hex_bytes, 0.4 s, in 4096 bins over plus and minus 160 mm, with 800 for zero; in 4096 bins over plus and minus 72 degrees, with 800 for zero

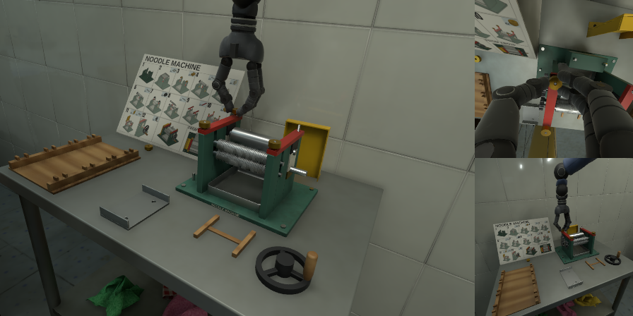R 15 193 742, 0 100 0, 91 0 -42, 13, tips 0 -19 177, 15 15 178, -15 18 178. Camera 1193, 4 42 91, 100 -8 0

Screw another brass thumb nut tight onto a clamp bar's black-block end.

8108108048027F7CD5FFF8008107FF8007F47FD8007F47FD
